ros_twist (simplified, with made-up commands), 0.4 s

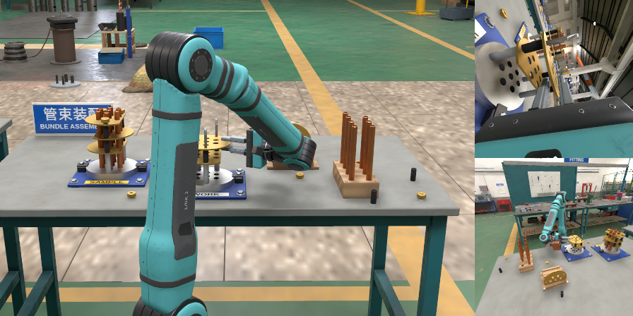R 473 -280 138, 69 73 0, 0 0 100, 18. Base. Camera -1176 277 680, 89 -32 -32, -34 -94 0

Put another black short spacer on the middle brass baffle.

twist: {linear: {x: -0.064, y: -0.084, z: 0.012}, angular: {x: -0.02, y: 0.03, z: 0.00}}
gripper: {position: 0.018}
cmd_vel: {linear: {x: 0.000, y: 0.000}, angular: {z: 0.000}}
